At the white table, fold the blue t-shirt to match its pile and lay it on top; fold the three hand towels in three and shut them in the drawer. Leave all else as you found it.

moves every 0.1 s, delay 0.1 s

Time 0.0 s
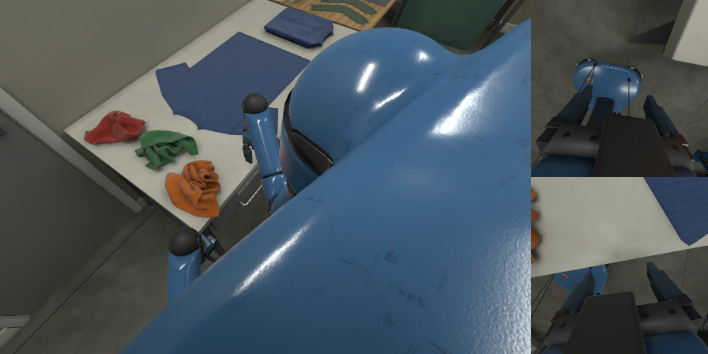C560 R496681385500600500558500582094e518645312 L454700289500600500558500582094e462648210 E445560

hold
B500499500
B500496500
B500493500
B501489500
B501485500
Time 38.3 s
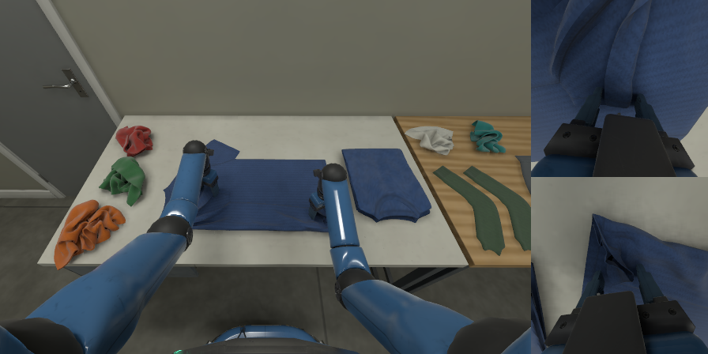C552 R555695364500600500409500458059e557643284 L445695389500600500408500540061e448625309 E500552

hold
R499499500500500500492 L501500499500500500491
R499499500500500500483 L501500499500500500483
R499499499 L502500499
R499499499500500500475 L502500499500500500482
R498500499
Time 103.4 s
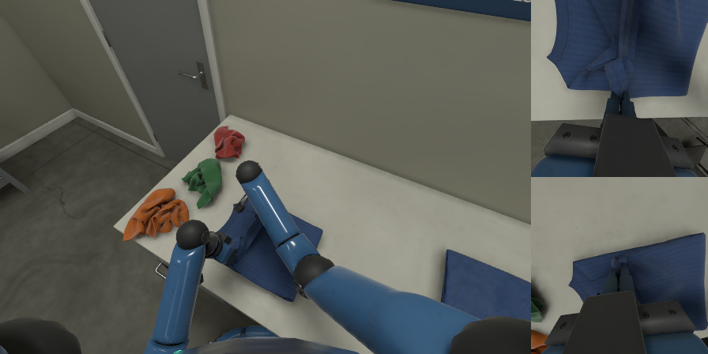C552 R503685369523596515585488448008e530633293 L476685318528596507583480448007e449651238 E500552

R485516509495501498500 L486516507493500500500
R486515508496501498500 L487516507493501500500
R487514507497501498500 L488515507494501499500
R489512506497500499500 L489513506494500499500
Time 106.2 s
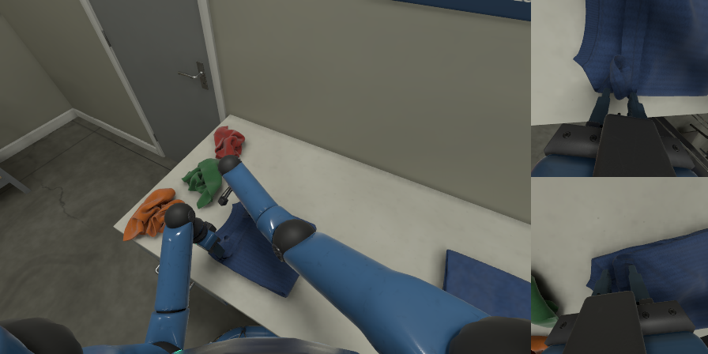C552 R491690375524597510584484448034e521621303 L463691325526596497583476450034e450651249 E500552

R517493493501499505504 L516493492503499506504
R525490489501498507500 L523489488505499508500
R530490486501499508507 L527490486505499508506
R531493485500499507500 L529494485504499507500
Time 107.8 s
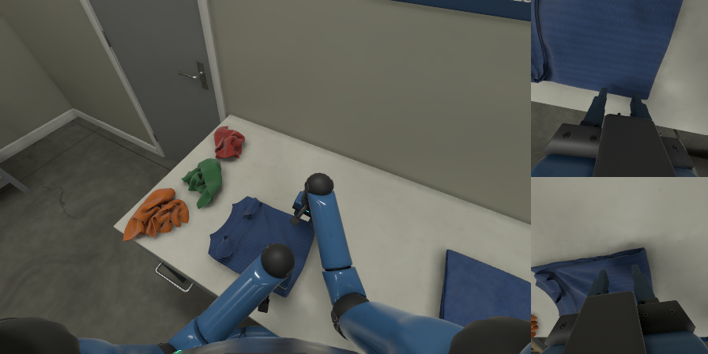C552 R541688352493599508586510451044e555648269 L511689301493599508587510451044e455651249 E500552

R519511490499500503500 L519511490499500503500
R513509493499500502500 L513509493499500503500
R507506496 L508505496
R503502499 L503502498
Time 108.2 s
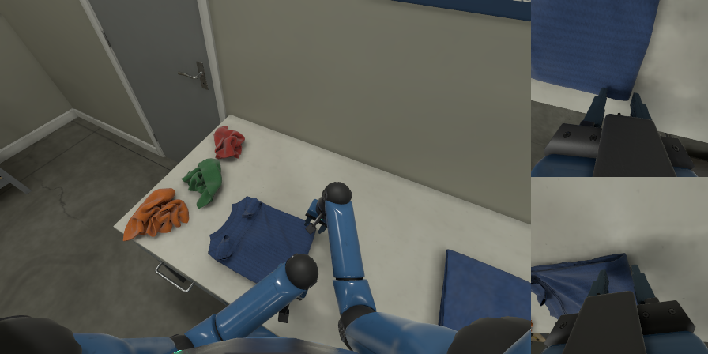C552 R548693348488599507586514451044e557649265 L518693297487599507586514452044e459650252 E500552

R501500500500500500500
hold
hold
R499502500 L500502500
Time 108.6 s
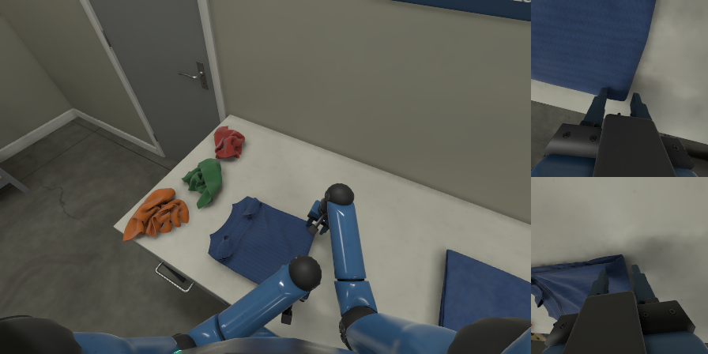C552 R549693348488599507586514451044e557649265 L519693296488599507586514452044e459650252 E500552

R498505501 L500505501
R498508502 L499508501
R498510503 L499509501
R497511503 L500510501
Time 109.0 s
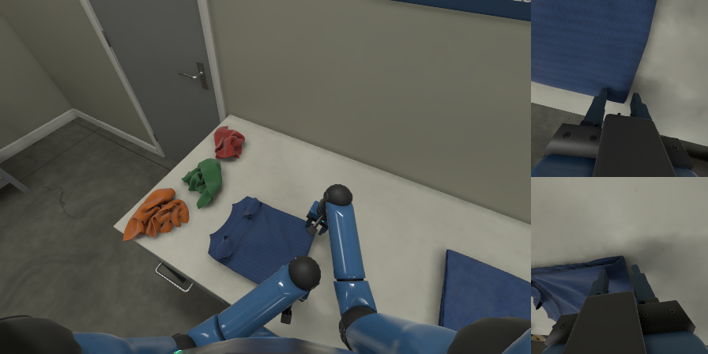C552 R548696349488599507586514451044e557649266 L519696297488599507586514451044e459650251 E500552

R497511502 L500511501
R498509503 L500510501500501500500
R498508502 L500508501
R498506502 L500506501
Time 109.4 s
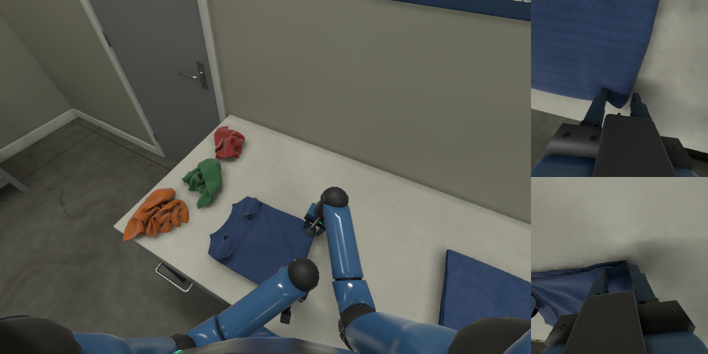C552 R547700350488599507586514451044e557649266 L519701297488599507586514451044e458650251 E500552

R499505501 L500504501
L500502500
hold
hold
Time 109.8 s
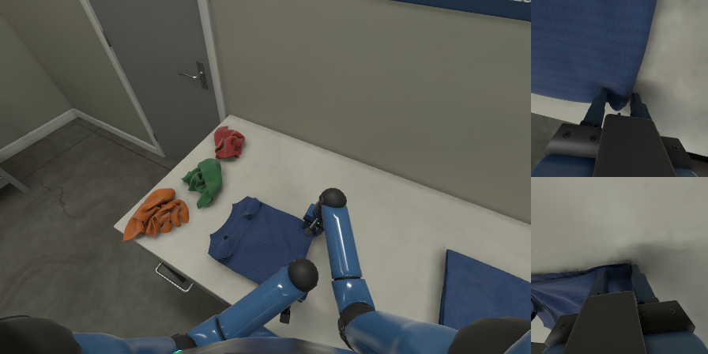C552 R546702350488599507586514451044e557649267 L519702297488599507586514451044e458650251 E500552

hold
R500501500 L500501500
hold
R499501500 L500502500
R499502500
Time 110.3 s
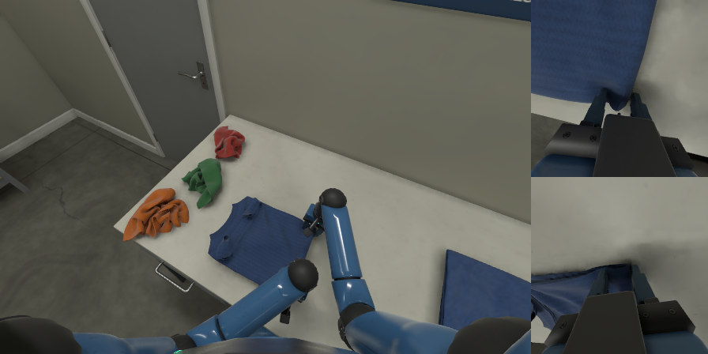C552 R546703350488599507586514451044e557649267 L519702297488599507586514451044e458650251 E500552

L499502500
R500501500500499500494 L499502500500500499494
R500501500
R499502501500500500488 L499501501500500500487
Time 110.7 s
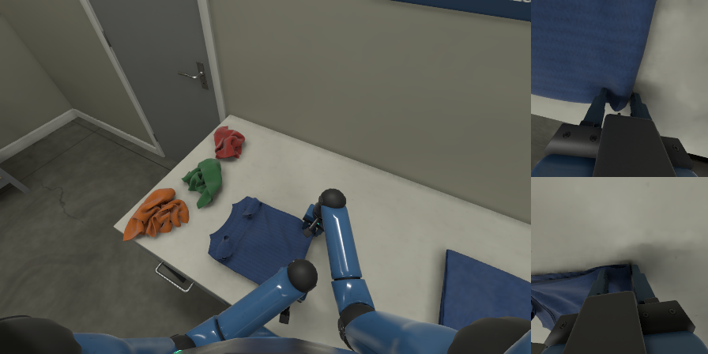C552 R546703351488599507586514452044e557649267 L519703298488599507586514451038e458650251 E500552

R498501501 L498501501
R498501501500500500482 L498502501500500500490
R498501501 L498502502500500500490
R498501501499500500475 L497503502500500500496
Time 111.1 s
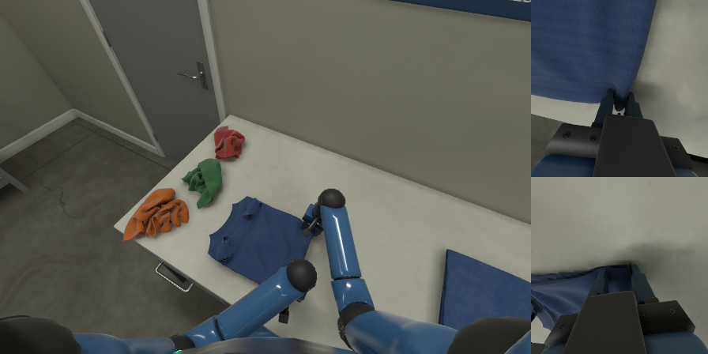C552 R545703351488599507586514451034e557649267 L518703298488599507586514451023e458650251 E500552

R498501501 L497503501
R498502501500500500490 L498502501499500500490
R498503501500500500490 L497503501499500500490
R498503501 L497503501500500500493
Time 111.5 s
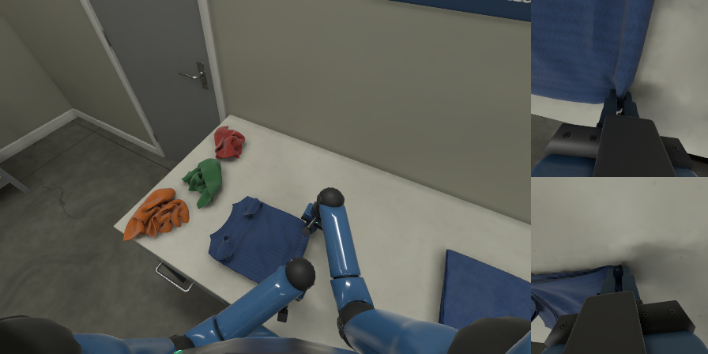C552 R545703352487599507586515451014e557649268 L517703299488599507586514451014e457651251 E500552

R498502501 L497503502
R498502501499500500493 L497503502499500500494
R498502502499500500493 L497503502499500500494
R498503502500500500494 L497503502500500500495
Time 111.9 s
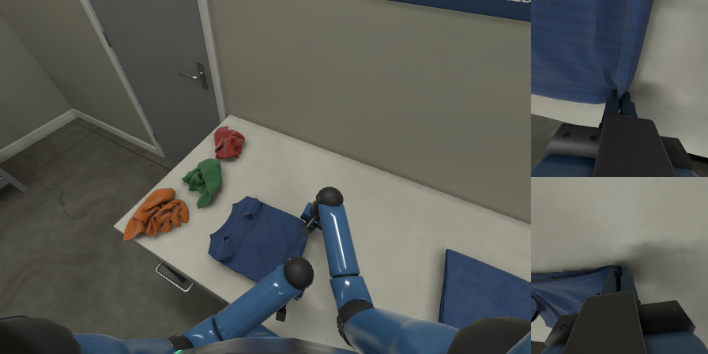C552 R544703352487599507586514451011e556648269 L516703299488599507586514451010e457651251 E500552

R498503501500500500495 L498503501500500500495
R499503500500500499495 L499503501
R500502500500500499495
R500502500499501500495
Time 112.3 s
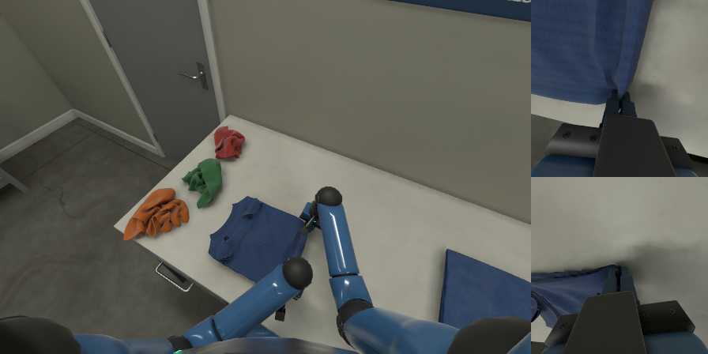C552 R543703352488599507586514452010e556648269 L516703299488599507586514451009e457651251 E500552

hold
hold
hold
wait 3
R497496503501499500500 L496496503501500500500
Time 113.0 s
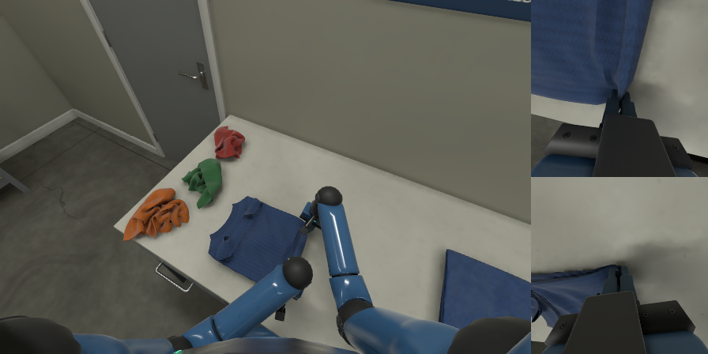C552 R543702352487599507586514451009e556648269 L516703299488599507586514451009e457651251 E500552

R493489506 L492488506502500500500
R489480509503500500500 L488480509505499499500
R486472512504500501500 L484473511507499500500
R485470512505501502500 L483471513509500501500
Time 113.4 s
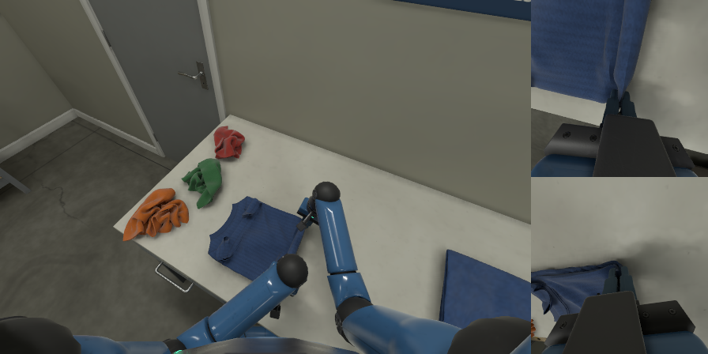C552 R539694355487599511586517452009e555648270 L511694302489598514587516453008e453651248 E500552

R486471513506501503500 L482472515510501502500
R488472515506502505500 L482473518512501503500
R488473517507503507500 L482473520513501504500
R489474518508503509500 L482473521514502506500
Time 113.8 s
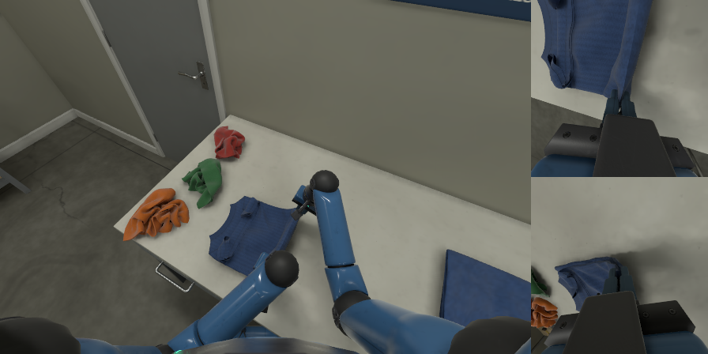C552 R533682362480596520583527452008e554647274 L503682310486594531585527455008e451651247 E500552

R490473518509503509500 L482473522514502507500
R491473516509504509500 L482473522514501507500
R492473514509504509500 L482473521513501508500
R494473513509505509500 L482473521511502509500
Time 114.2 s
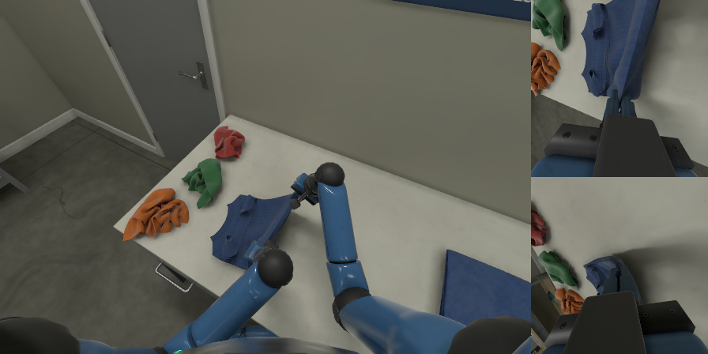C552 R529670369469589534576544452008e555646275 L495670320478584549580545460008e450651246 E500552

R496472514509505510500 L483472522511502510500
R496473514509505510500 L483472522511502511500
R497473513509506510500 L484472523510503511500
R497472512509507510500 L484472523510504511500
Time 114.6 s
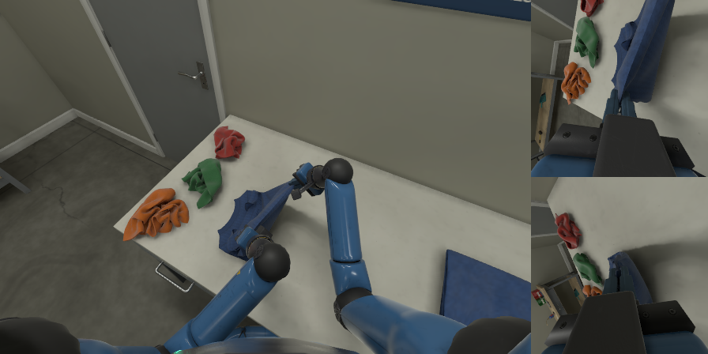C552 R527658375460578548564561453008e556646275 L488658330468572562570562465008e451651247 E500552

R497472511510508510500 L485472523510504512500
R498472510510508510500 L486472522510505512500
R499472508509508510500 L487472522509505511500
R500473505508508509500 L488472522508506511500
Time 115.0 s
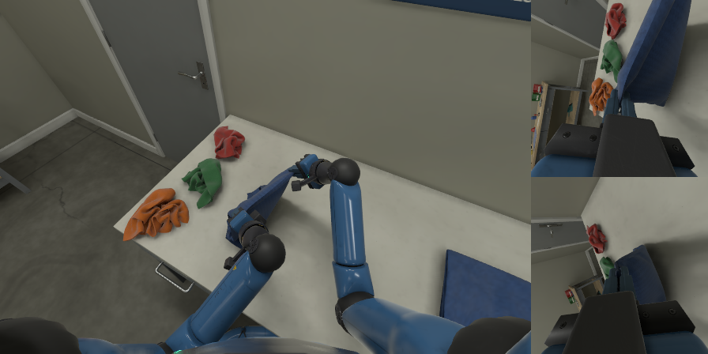C552 R526645379456564563548576456008e556647273 L481646340462556573556577470008e453651249 E500552

R501474502508509508500 L488473522508506511500
R502473500509510508500 L489473522508507511500
R503472499509511509500 L490473522507509511500
R503473499508511509500 L491473521507510511500
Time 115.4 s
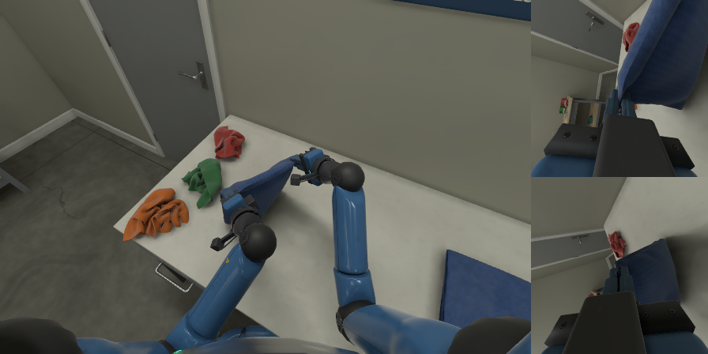C552 R527634380459550576531586460008e556648269 L476634350463542583539588473008e453651250 E500552

R504474498508512508500 L493473521507510512500
R505474497508513507500 L494473521506511512500
R505473496508513507500 L494473521505511510500
R506473496508513505500 L495473520504511508500
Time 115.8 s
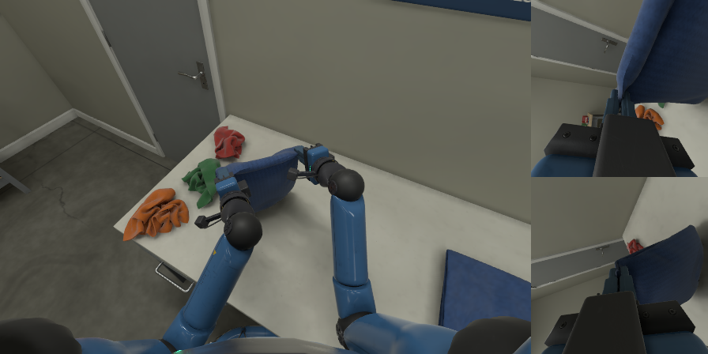C552 R529622379470537588514593466008e555649264 L473622359471529591519595476008e454651252 E500552

R505473496508512504500 L496473518504512507500
R504473493508513503500 L497472517504513506500
R504473491508513502500 L499473516504513505500
R503475489507512501500 L500476514504512504500
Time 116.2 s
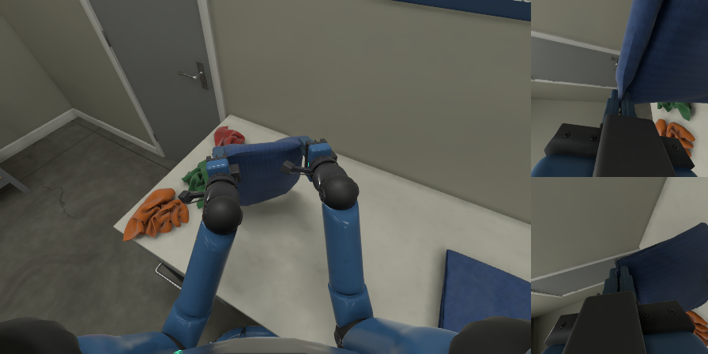C552 R531610376486525596504597475008e554649262 L472610367487522597506598479008e455650256 E500552

R502478489506511501500 L500479511503510503500
R502483492505509501500 L500483508503508502500
R501488494504506500500 L500488505502506501500
R501494497 L500494502501503501500
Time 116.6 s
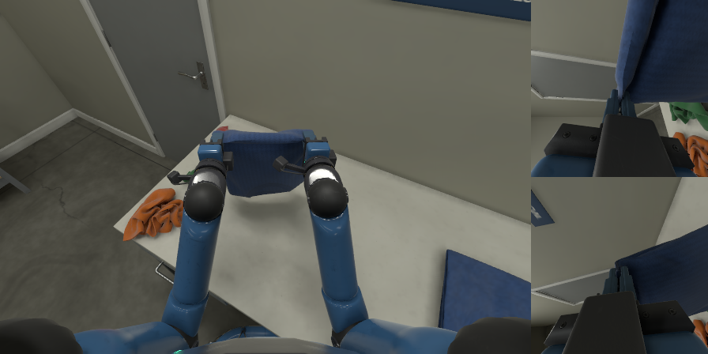C552 R532603372499518598500598482008e552649262 L472603371498518598501598482008e455650261 E500552

R501498499501501500500
hold
hold
hold
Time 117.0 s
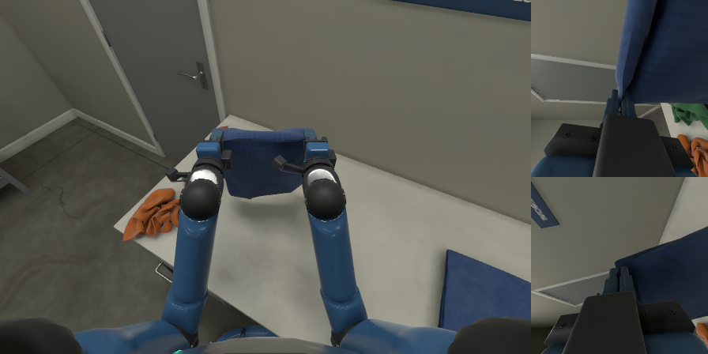C552 R532602372500517598500598483008e552649262 L472602372499518598500598482008e455650261 E500552

hold
hold
hold
hold
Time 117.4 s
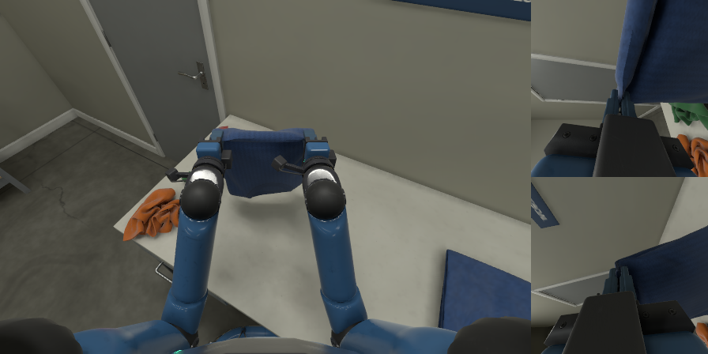C552 R532602372500517598500598483008e552649262 L472602372499518598500598482008e455650261 E500552

hold
hold
hold
hold
hold
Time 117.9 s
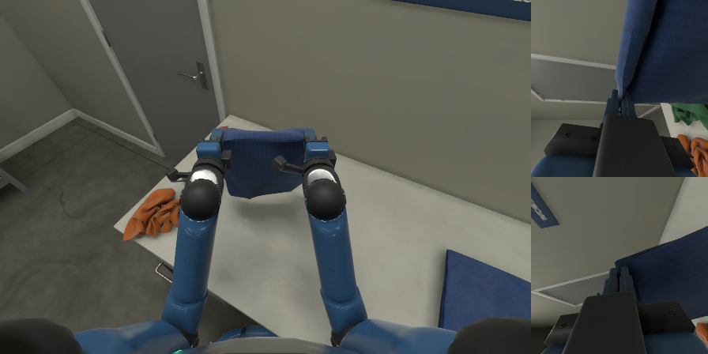C552 R532602372500517598500598483008e552649262 L472602372499518598500598482008e455650261 E500552

B499499499
B496496494
B490492487
B484488480
R503498496 B479483473
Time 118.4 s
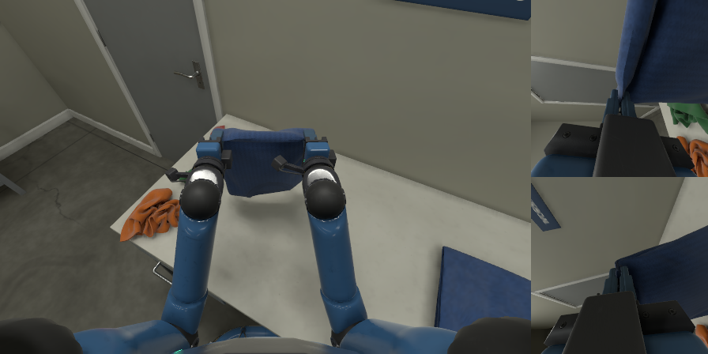C552 R532603372500518598501598482008e554649259 L472603371499518598501598482008e457649259 E500552

B475479466
B470476460
B466474455
B463471452
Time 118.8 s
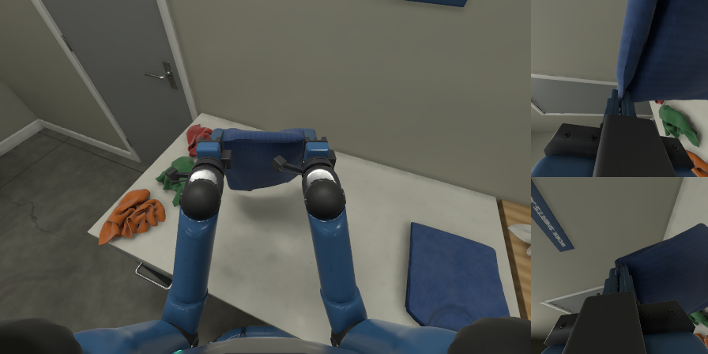C552 R532603372500517598500598483008e554649259 L472603371499518598500598482008e457650260 E500552

B460469448
B458468445
B457467444
B457466444
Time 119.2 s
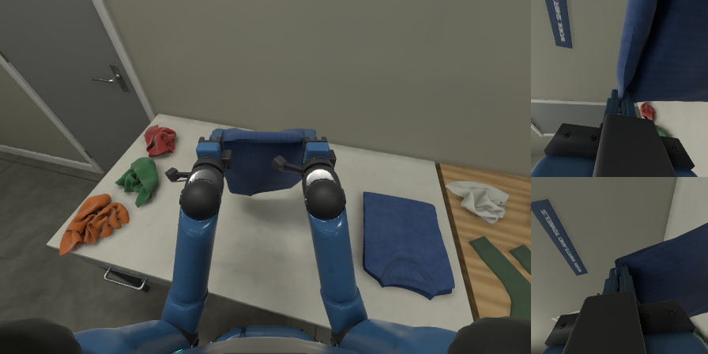C552 R532603372500517598500598483008e555649258 L472603371499518598500598482008e458650259 E500552

B457467444
B458468445
B460469447
B463471451
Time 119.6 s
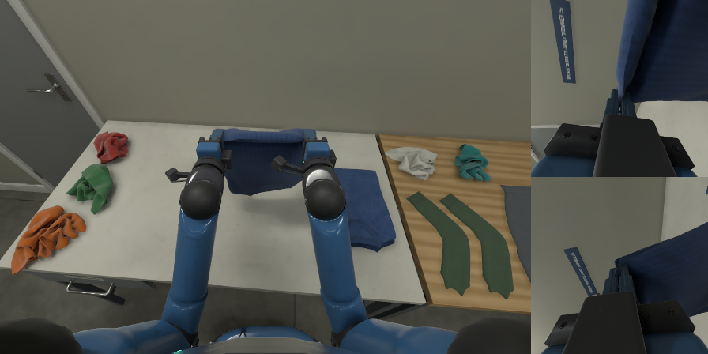C552 R532602372499517598500598483008e554649259 L472602372499518598500598482008e457650260 E500552

B466473455
L498500501 B469476460
B474479466
B479483472
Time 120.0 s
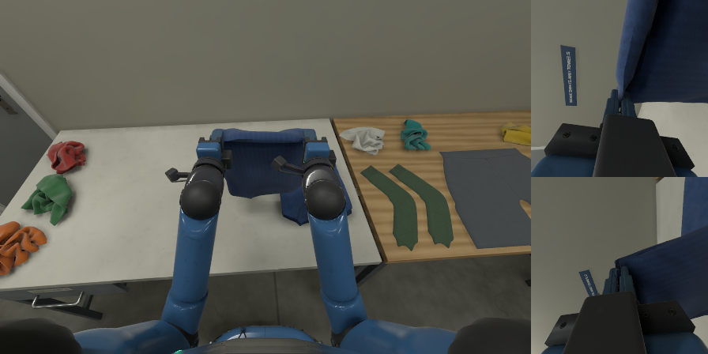C552 R532602372499517599500599483008e553650260 L472602372499518598500598482008e456650261 E500552

B485487478
B490492486
B495496493
hold
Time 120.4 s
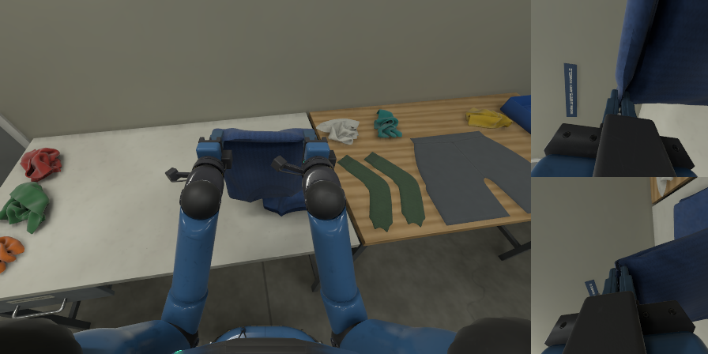C552 R532602372499517599500599483008e551650262 L472602372499517598500598483008e454650262 E500552

hold
hold
hold
hold
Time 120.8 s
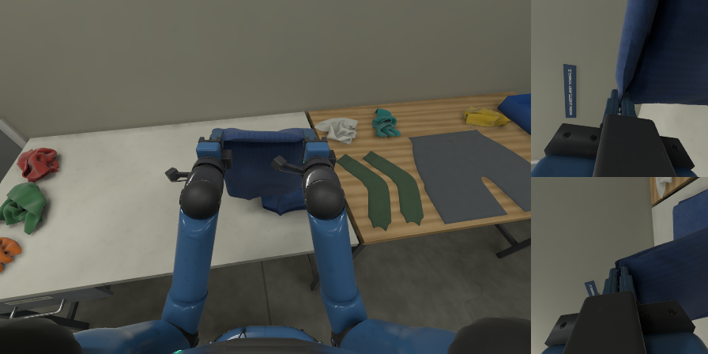C552 R532603372500517598500598483008e552649262 L472603372499518598500598482008e455650261 E500552

hold
hold
hold
hold
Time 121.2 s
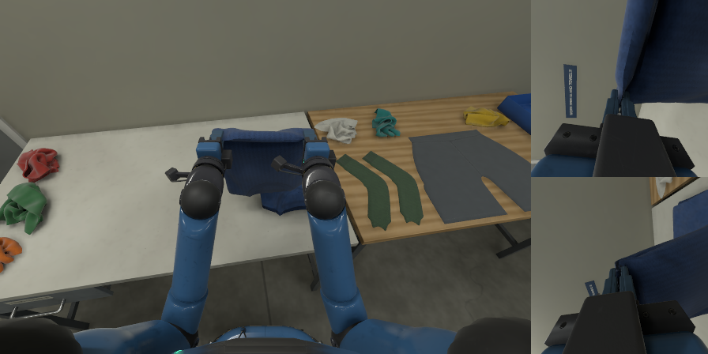C552 R532602372500517599500599483008e552649262 L472602372499518598500598482008e455650261 E500552

hold
hold
hold
hold
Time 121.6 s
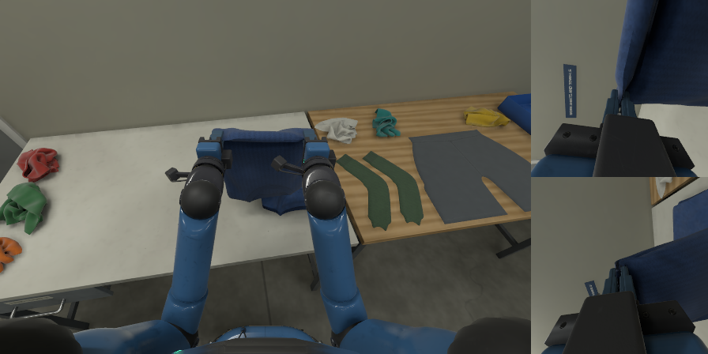C552 R532602372500517599500599483008e552649262 L472602372499518598500598482008e455650261 E500552

hold
hold
hold
hold
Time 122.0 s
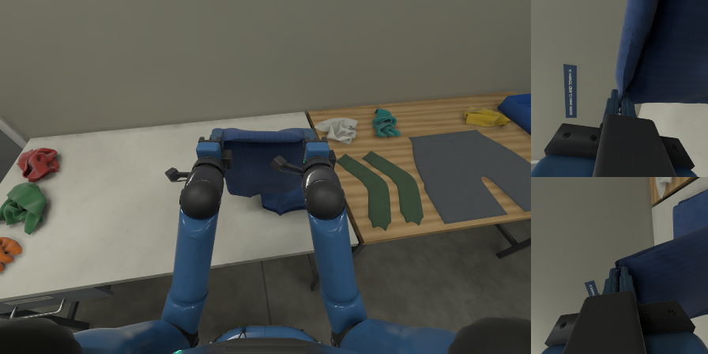C552 R532602372500517599500599483008e552649262 L472602372499518598500598482008e455650261 E500552

hold
hold
hold
hold
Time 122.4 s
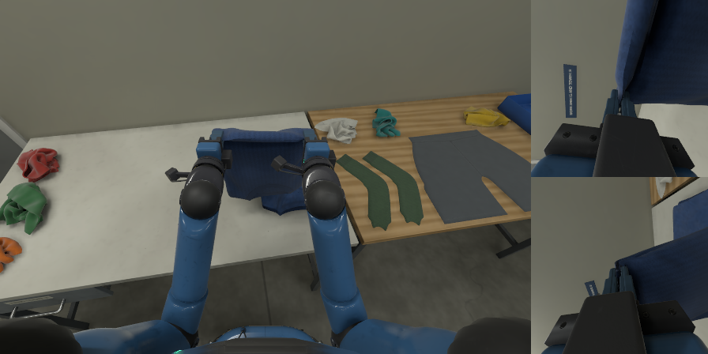C552 R532602372500517599500599483008e552649262 L472602372499518598500598482008e455650261 E500552

hold
hold
hold
hold
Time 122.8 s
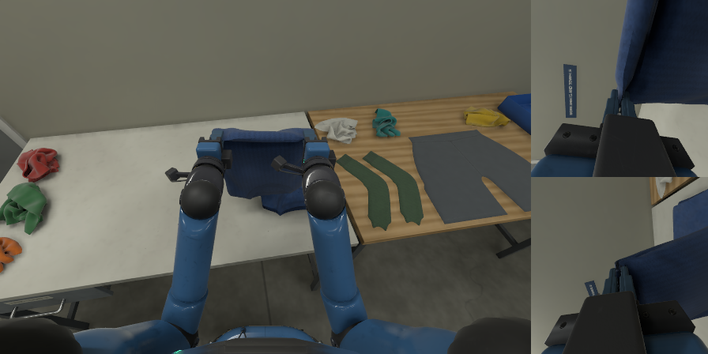C552 R532602372500517599500599483008e552649262 L472602372499518598500598482008e455650261 E500552

hold
R505500500 L505498499500499500500
R511500501501498500500 L512497497
R518500501501497500500 L520496496501498500500
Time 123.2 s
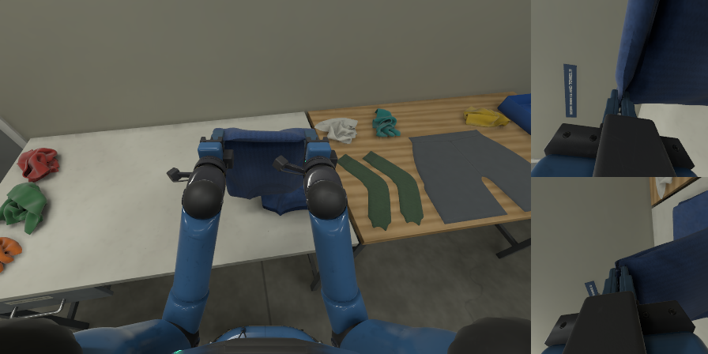C552 R534603372498517599501599483008e553650261 L475602371498518598501598482008e456649262 E500552

R524501501500497501500 L524496495501497500500
R525501500500497501500 L526497495500497500500
R524502500500497500500 L525498494499497500500
R524503500499497500500 L525499494499497500500
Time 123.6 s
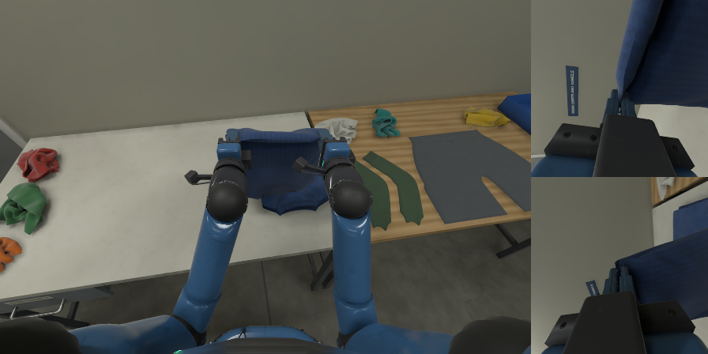C552 R544603373493517598501599483008e556650259 L485601369493517598502598483008e461648264 E500552

R524504500498498500500 L525500494499497500500
R525504499498498500500 L526500493498498500500
R526506499498498500500 L527501492498498500500
R528508497498498500500 L529503491497498500500
